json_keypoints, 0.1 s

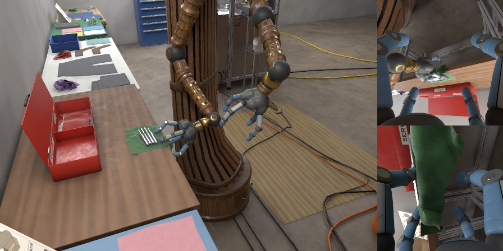R -22 -548 815, -65 -71 -27, 65 -33 -69, 104, tips 0 -67 179, 56 0 178, 0 57 178, -65 -4 179. L 331 -480 983, -50 -14 -86, 78 -51 -37, 160, tips 0 89 179, 90 0 179, 0 -90 179, -90 0 179. Base. Camera 655 -1505 1599, -42 75 -51, 88 47 -3
{"right": {"points": [56.0, -462.7, 847.3, -62.1, -527.5, 857.7, 18.4, -568.9, 772.6], "thumb": [0.0, -66.9, 179.4], "index": [56.4, -0.2, 178.4], "middle": [0.2, 57.0, 178.5], "ring": [-64.6, -4.1, 179.0]}, "left": {"points": [390.3, -462.5, 1085.8, 400.9, -525.6, 950.2, 260.9, -434.0, 1015.8], "thumb": [0.0, 89.4, 178.5], "index": [89.6, 0.1, 178.9], "middle": [0.0, -89.9, 178.7], "ring": [-90.1, 0.0, 179.1]}, "base": [0.0, 0.0, 0.000]}

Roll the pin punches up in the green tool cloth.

{"right": {"points": [61.9, -456.4, 845.4, -52.1, -523.1, 850.1, 20.7, -560.2, 774.6], "thumb": [0.0, -61.3, 178.2], "index": [58.6, -0.2, 178.2], "middle": [0.2, 59.2, 178.4], "ring": [-60.5, -0.2, 178.0]}, "left": {"points": [390.5, -462.7, 1085.8, 400.9, -525.6, 950.2, 261.1, -434.1, 1015.8], "thumb": [0.0, 89.6, 178.5], "index": [90.2, 0.1, 178.4], "middle": [0.0, -89.4, 178.5], "ring": [-90.2, 0.0, 178.5]}}
